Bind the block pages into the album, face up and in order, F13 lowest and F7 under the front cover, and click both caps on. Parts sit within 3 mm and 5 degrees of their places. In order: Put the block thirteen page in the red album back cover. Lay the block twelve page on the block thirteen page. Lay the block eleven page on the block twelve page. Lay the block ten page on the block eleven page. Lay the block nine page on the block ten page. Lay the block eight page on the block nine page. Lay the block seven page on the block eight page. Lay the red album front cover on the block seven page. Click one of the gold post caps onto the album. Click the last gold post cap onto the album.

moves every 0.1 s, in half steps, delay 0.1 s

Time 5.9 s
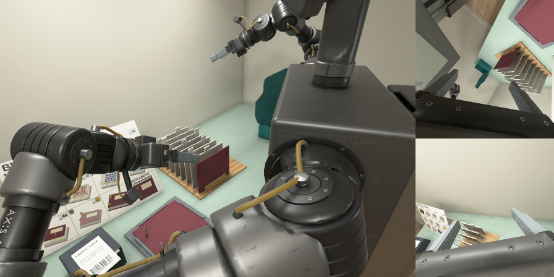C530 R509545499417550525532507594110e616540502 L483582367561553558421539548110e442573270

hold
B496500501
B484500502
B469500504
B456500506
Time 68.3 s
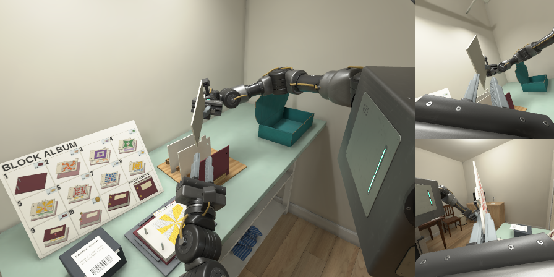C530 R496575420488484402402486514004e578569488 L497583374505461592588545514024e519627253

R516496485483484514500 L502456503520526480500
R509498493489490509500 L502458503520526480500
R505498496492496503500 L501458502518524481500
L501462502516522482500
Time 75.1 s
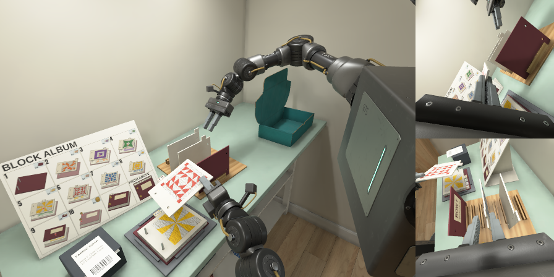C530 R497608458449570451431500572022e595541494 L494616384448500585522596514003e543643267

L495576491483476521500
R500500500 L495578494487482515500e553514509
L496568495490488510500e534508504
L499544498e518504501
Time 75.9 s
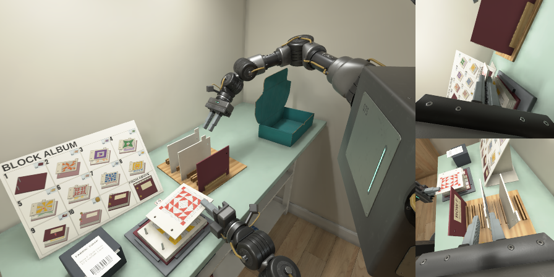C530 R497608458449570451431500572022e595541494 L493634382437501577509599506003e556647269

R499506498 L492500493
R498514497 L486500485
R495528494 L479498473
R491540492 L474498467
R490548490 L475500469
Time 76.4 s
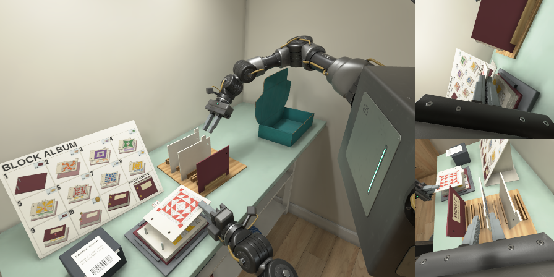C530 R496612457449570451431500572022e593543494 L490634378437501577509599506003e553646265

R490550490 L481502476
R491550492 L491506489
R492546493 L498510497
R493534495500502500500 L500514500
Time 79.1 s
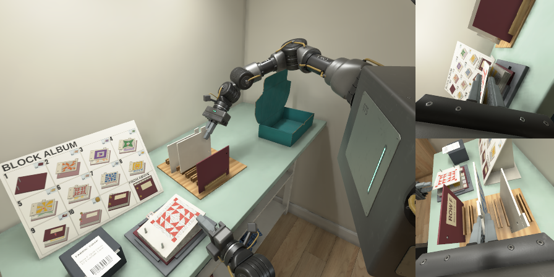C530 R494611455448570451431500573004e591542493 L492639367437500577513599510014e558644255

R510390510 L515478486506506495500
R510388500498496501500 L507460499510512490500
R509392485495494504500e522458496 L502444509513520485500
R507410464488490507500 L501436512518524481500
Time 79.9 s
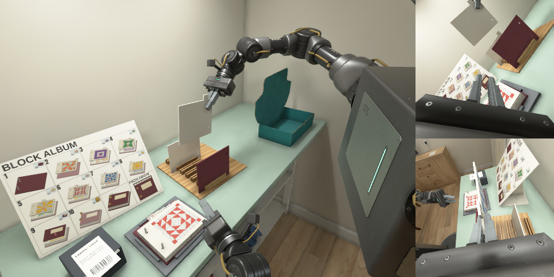C530 R497579443449558436423502563004e598534494 L495619369456496590537590522014e543638247

R502496435472476519500 L502442509518526478500
R502494440472476519500 L503446508520526480500
R502494445472478519500 L503446508520526480500
R501494453472478519500 L503448508518526478500
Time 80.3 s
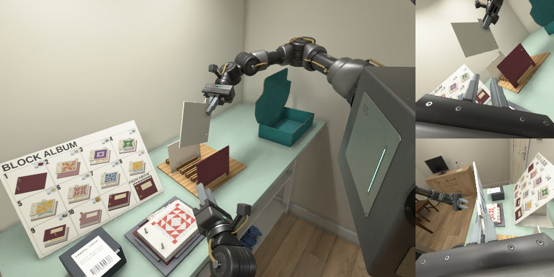C530 R498578429456537418412502548004e596542494 L495607371472488595555580526024e532632245

R502492460472478519500 L503448508518526478500e457472503
R503494465472478519500 L503448508520526480500
R502494470472478519500 L502450506520526480500
R503494475472478519500 L502452506520526480500
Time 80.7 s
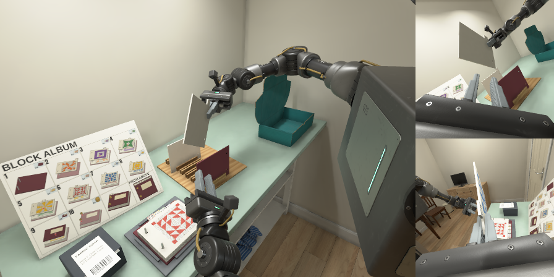C530 R498577421466514407406498534004e591551494 L496597372487478597571566524024e523627246

R501494479472476519500 L502450506520526480500
R500494484472476519500 L502452506518526478500
R500494490474478518500 L504454505518526478500
R499492493474478518500 L502454503518524478500
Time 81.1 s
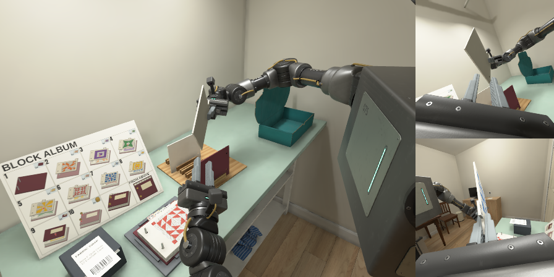C530 R498575417482492402402490519004e582562491 L496587374501466594584551518024e519625250

R500492497474478518500 L504454502520524480500
R500496500478482514500 L501456502520526480500
R501498502485488510500 L501456502520526480500
R501498502489492506500 L501458502518524478500
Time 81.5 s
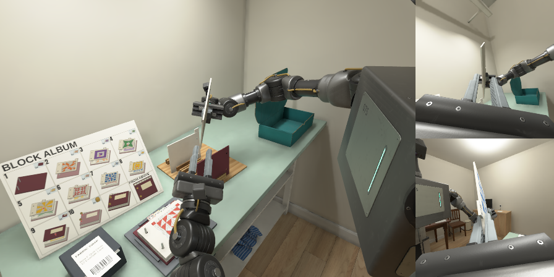C530 R498574417498475403402480508004e574576485 L497577374511453587593536507024e516626256

L502462503517524479500
L501466502515520483500
L500476500511514489500
L502488499508508494500
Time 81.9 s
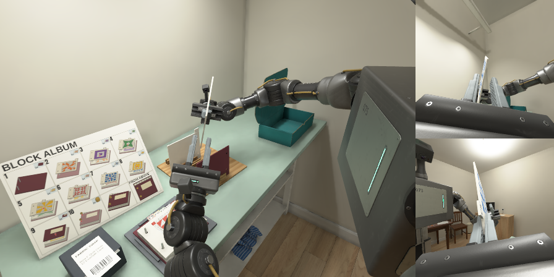C530 R498574417500471404402479506004e573580483 L497570375517441579597523496024e516627263

hold
L500498500
hold
hold
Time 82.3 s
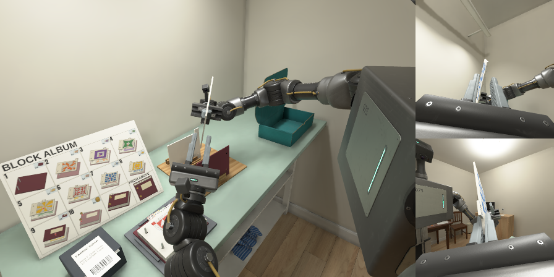C530 R498574417500472404402479506004e573580483 L497569375518439577598521494024e516628265

L502496506
L504490515
L507480528
L508472537
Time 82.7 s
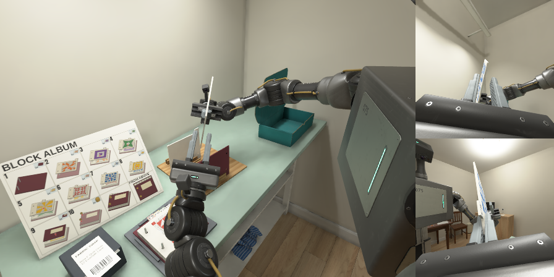C530 R498574417500472404402479506004e573580483 L498567378518439577598521494024e515627268

L511468543
L509470541
L508478529499498498500
L505486516
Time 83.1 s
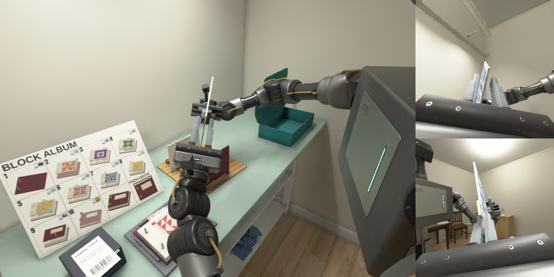C530 R498574417500471404402479506004e573580483 L499561386518439577598521494024e512626276

hold
hold
hold
L500500500500500500476
hold
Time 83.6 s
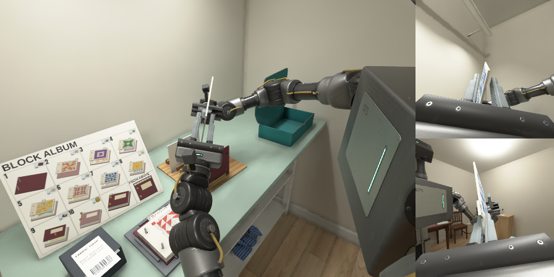C530 R498574417500472404402479506004e573580483 L500560386517439578598521495024e512626277

L500500500
hold
hold
hold
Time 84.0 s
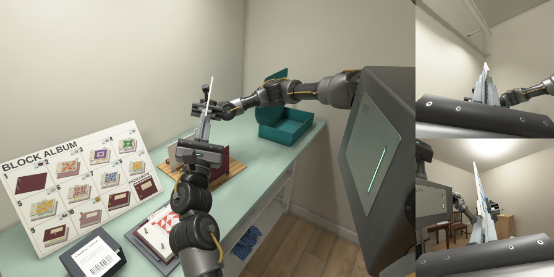C530 R498574417500472404402479506004e573580483 L500560387517439578598521495004e512626277

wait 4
R502500499501500502518
hold
R500500500500500500500
hold
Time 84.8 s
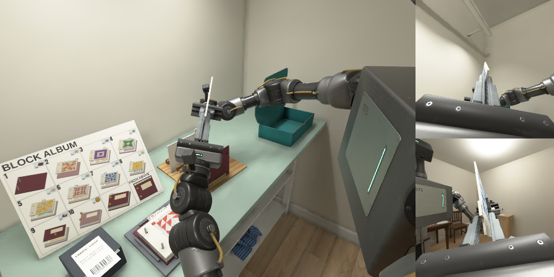C530 R498574417500472404402479506022e573580483 L500560387517439578598521495003e512626277

R500502510
R500508526
R502514544
R503518559502502499500
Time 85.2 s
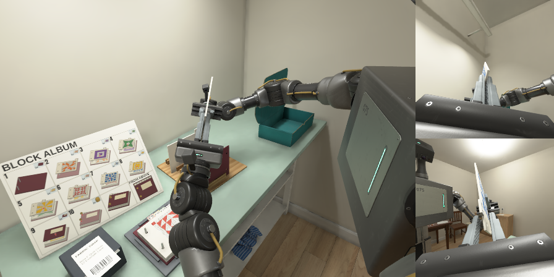C530 R498575421500472404402479506022e573581483 L500560386517439578598521495003e512626277

R506520556506506495500 L500504500498498504500
R511518543515512490500 L500512500493492508500
R513516530520516487500 L500522500490486513500
R514516527525520483500 L500530500486480518500
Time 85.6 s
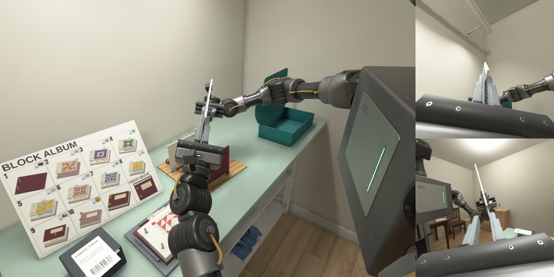C530 R500579431493479403402483511022e578580486 L499562387516442580597524498003e512625276

R511520530526522482500 L497536500483478521500
R507520535526524482500 L497536500482476522500
R504522538528524481500 L496540501482474522500
R500520538528522481500 L497540500482476522500
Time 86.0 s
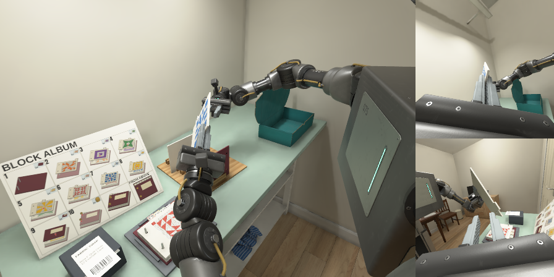C530 R502583438476499403403493524022e588564493 L499569387510455589592539510003e511624270

R498520540528522481500 L497540500480476520500
R492522542528524481500 L494540499480476520500
R489522544528524481500 L496542498482476522500
R486520547528522481500 L496542498482476522500e505502481
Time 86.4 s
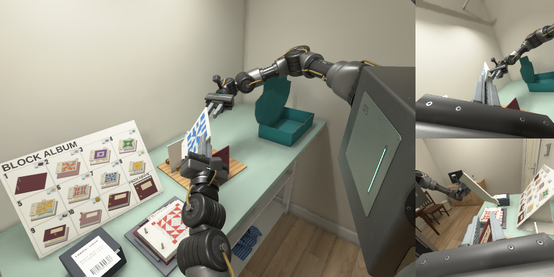C530 R500588448460524412409500542022e596549495 L498579387498470595580557519003e512624264

R481520548528522481500 L496542498482474522500
R477520549528522481500e500466497 L493544498482474522500
R473520549528524481500e491472495 L495546497482476522500
R471520551528524481500e481474492 L496546498482476522500
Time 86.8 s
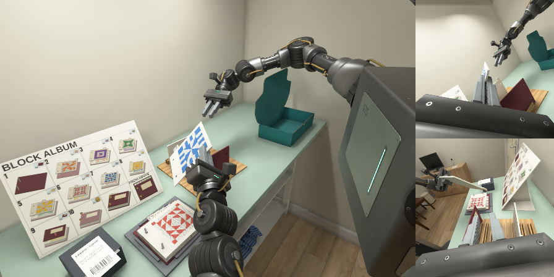C530 R497592457452544424416503554022e596543495 L497587386486480597568570524003e514626261

R466522554528522481500e473476491 L495546497482474522500
R464528554528522481500 L495548497480474520500
R462540545525520483500 L493548495480476520500
R462552530520516487500 L493550495482476522500
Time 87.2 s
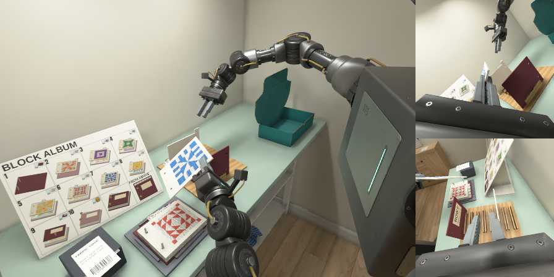C530 R490597468449563442426502568022e591539493 L496597386471490595551582524003e520630261

R471554515514510492500 L493552495482476522500
R482542504 L495552497482474522500
R493524498502502499500 L495552494482474522500
R499510498500502500500 L497556492482474522500
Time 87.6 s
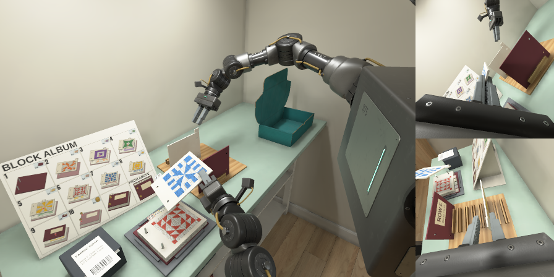C530 R484608471449571451431500572022e583539490 L494609384454498589531593519003e534639265

L495562491482474522500
L495570491482474522500
L497574492483478521500
L498578494487482515500
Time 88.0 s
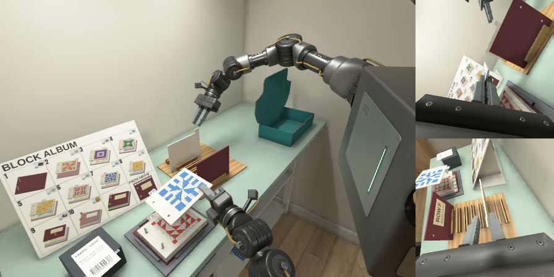C530 R484608471449570451431500572022e583540490 L493621383441500581516598511003e546644268

L498568494493488511500
L499546496497494505500
L499522498
hold
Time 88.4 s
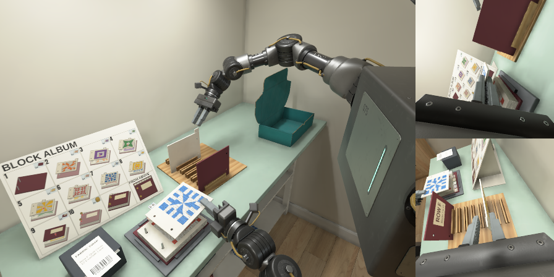C530 R484608471449570451431500572022e583540490 L493634382435500576508599507003e555647270

L500502500
hold
hold
R499506498 L494498492
R498516497 L485500481
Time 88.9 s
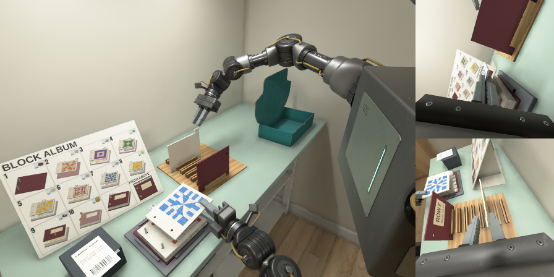C530 R484608471449570451431500572022e583540490 L493634382436500576509599507003e555647270

R495528494 L477500470498500501500
R491540492 L473500465
R491548492 L478502472e475488469
R491552492 L485504481e481490476
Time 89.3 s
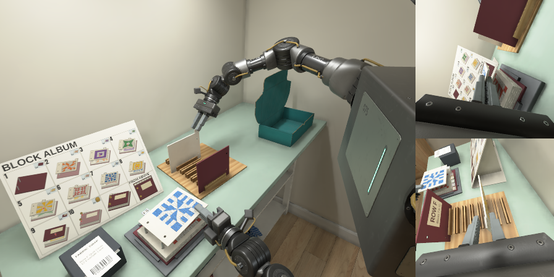C530 R483615469449570451431500572022e581543490 L488634376435501576508599506003e552646264

R491550492 L494508492e493496488
R491546492 L499512498e502500496
R495534494 L500516500500500497500e504502499
R496520495 L500516500e504502499
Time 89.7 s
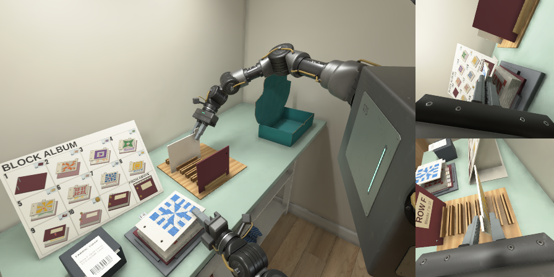C530 R481625468449570451431500572022e577548489 L487636374435501576508599506003e550644261

R499510498 L502514499503500498500
L502508499505500496500
L500504500
L500502500502500499500
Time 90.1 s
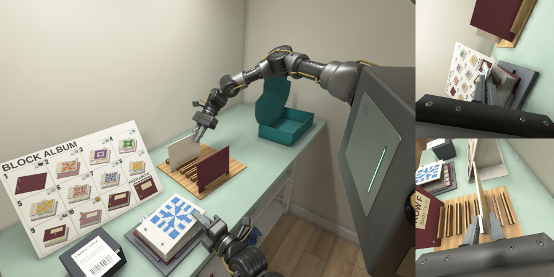C530 R481627467449570451431500572022e576550489 L487639374436501577511599508003e551645261

hold
hold
R499498498500500500478 L502500499500500500511
hold
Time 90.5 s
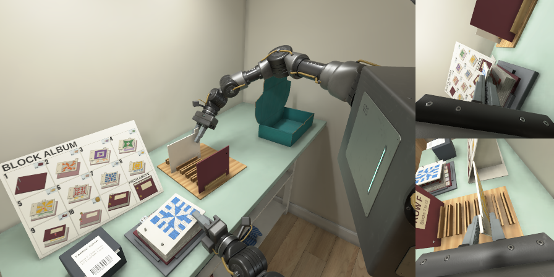C530 R481627467449570451431500572022e576550489 L487639374436500577511599509003e551645261

hold
hold
hold
hold
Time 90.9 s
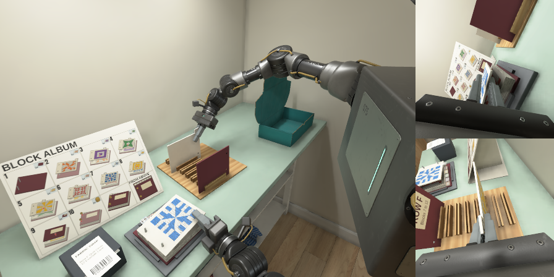C530 R481626467449570451431500572004e576550489 L487639374436500577511599509014e551645261

hold
R502492499 L503500495
R502480499 L509500488
R501458502 L518500478
R503438500 L527498469
R505418503 L528498465
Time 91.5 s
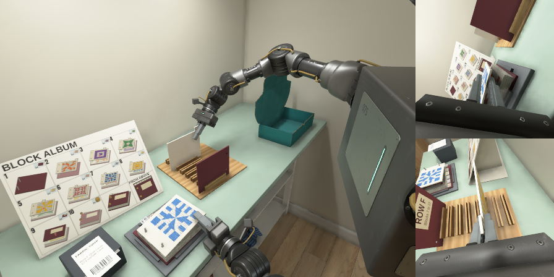C530 R481622468449570451431500572004e577548489 L489639372436500576511599509014e553645259

R509404505 L527496469502502499500
R511392507 L520484480505506496500
R509388505 L511468494508510491500
R511390491497496502500 L504450505513516485500
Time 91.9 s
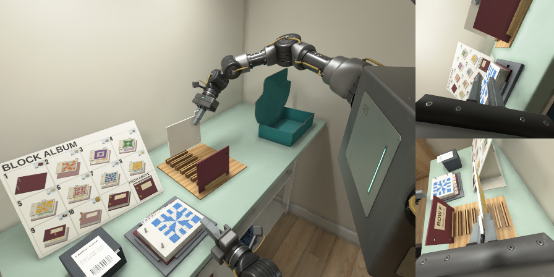C530 R482603469448570451431500572004e582538490 L494638366437500578512599510014e556643252

R513398472491492505500 L501438512515522480500
R517422444485486510500e527484505 L500434513518526478500
R518448420478480514500e526508510 L500434513520526480500
R517472408474478518500e521532514 L501436512520526480500
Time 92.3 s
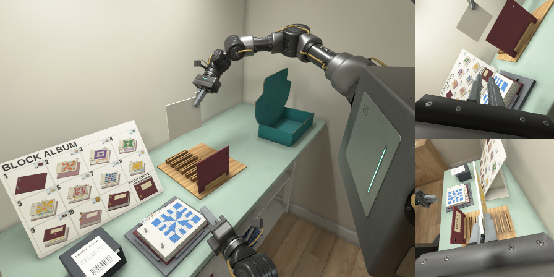C530 R485583463449566445427501569004e587531490 L495626368448499586527595517014e546639248

R518486410472476519500e517544515 L501438512518526478510
R517494418472476519500e510546513 L503444510518526478500
R516496424472478519500 L503444510518526478500
R516494429472478519500 L503444508518526478500
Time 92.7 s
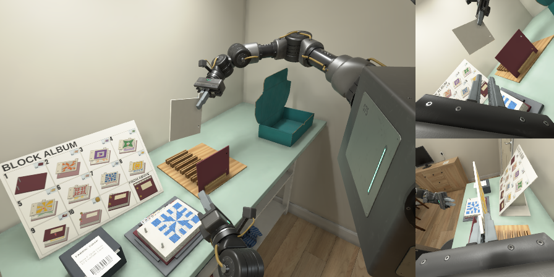C530 R489579445452547426417502556004e590538492 L495613370464493593545586524021e533633245

R515494438472478519500 L503446508518526478500
R514494443472476519500 L503448508520526480500
R515494448472476519500 L502450509521526478500
R513494455472478519500 L502450506520526477500
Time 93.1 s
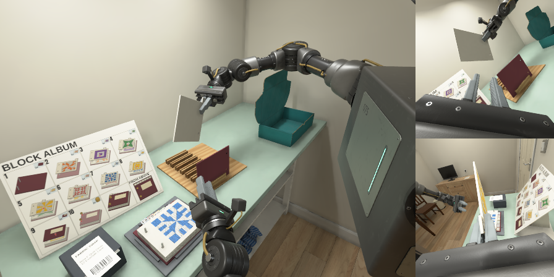C530 R492577430462523410408499539004e588550493 L496600372482483597564573525024e522626245

R514494459472478519500 L502450506518526478500
R513494465472476519500 L504452505518526478500
R513494472474478518500 L504452505520526480500
R511494476472478517500 L501454504520526480500
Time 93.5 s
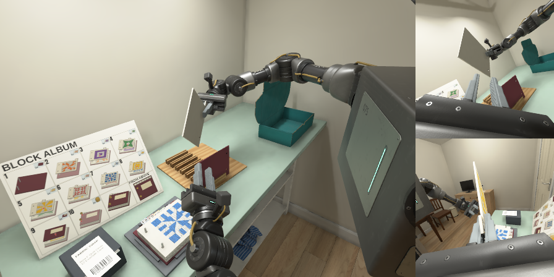C530 R495576421476500403403492524004e582561491 L496590373496472596579558520024e518624248

R512494480472478517500 L501454504520524480500
R510494484474478518500 L502456503518524478500
R511494489475480517500 L502456503518526478500
R508496494480484513500 L501456502520526480500
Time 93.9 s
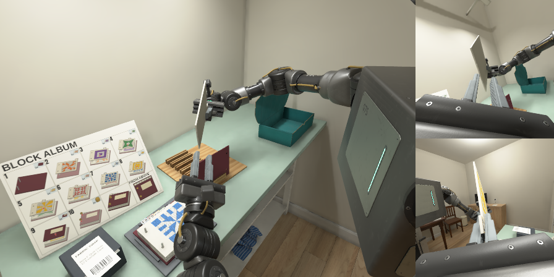C530 R497574418492480402402483511004e575575486 L497581374508459591590542512024e515624254

R505498496486490508500 L501458502520524480500
L503458500518524478500
R502500499498498501500 L501462502517522479500
L500472500515516486500
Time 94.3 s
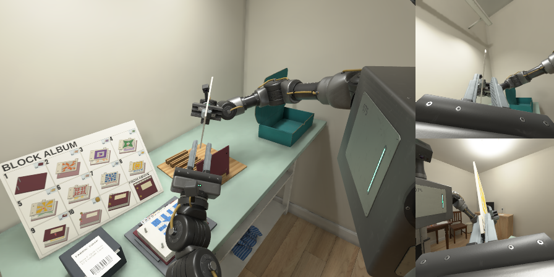C530 R498574417500472404402479506004e573580484 L497573375515446583596529501024e515625259

L501482502508512491500
L500492500503506495500
hold
hold
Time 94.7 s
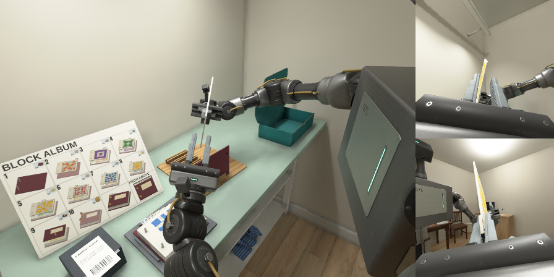C530 R498574417500472404402479506004e573580483 L497569375518440578598521494024e515626264

L502494506
L504488515
L507480528e487494525
L508474537503500500500e484492535
